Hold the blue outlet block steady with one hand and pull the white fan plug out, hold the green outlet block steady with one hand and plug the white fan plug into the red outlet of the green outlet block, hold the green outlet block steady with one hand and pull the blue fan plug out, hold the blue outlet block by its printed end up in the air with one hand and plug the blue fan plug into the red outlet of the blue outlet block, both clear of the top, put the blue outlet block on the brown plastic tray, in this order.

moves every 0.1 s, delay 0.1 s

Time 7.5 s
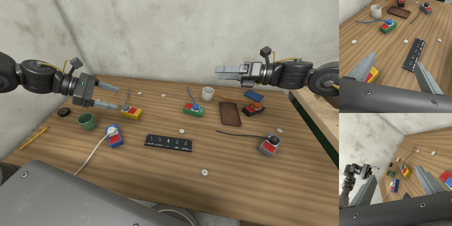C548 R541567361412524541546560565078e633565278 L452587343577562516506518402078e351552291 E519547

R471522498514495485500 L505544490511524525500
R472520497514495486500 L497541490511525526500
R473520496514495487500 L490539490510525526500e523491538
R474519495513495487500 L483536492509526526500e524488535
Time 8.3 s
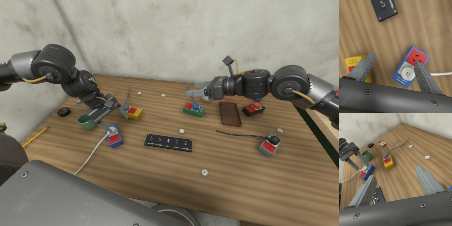C548 R520583358418541541549512586078e623563288 L441616337521598499426515434078e369545320 E519547

R485511494508496493500 L475509501503518519500e519477517
R490508496505497495500 L481505501502512513500e514483510
R494504497503498497500 L488502501501508508500e509488506
L494500500501504504500
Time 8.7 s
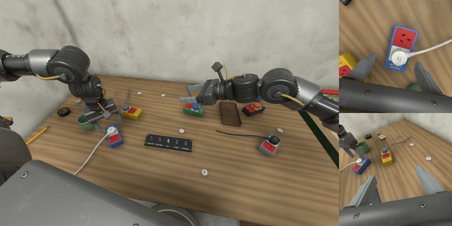C548 R515587356420544541546501589078e620562290 L432618338501600500413500451078e374538324 E519547

R499501499 L498500500
hold
hold
L500503500
L500506500e502499501
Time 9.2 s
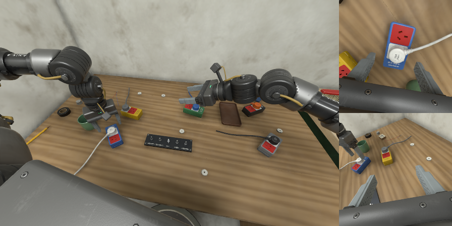C548 R515587356420544541546501589078e620563290 L432619338500600500413500452078e375537325 E519547

L499512500e502498501
L499516501e503498502
L498521502e504502503
L497522503e503506503
